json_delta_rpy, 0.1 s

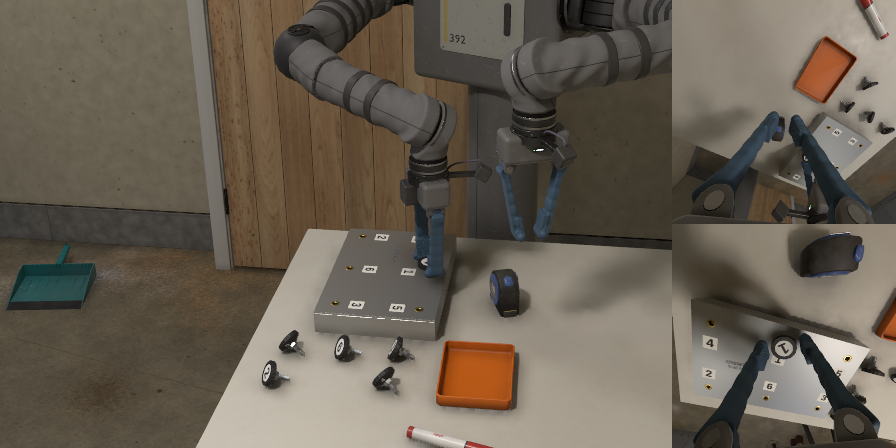R 488 117 867, 0 0 -100, 65 76 0, 49. L 541 329 1006, 0 0 -100, 70 -71 0, 18. Camera 1888 979 1776, -71 -54 -45, -58 81 -5

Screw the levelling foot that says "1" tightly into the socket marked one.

{"right": {"position": {"x": 0.5, "y": -0.2, "z": -0.9}, "rotation": {"roll": -0.1, "pitch": 0.4, "yaw": 11.2}}}
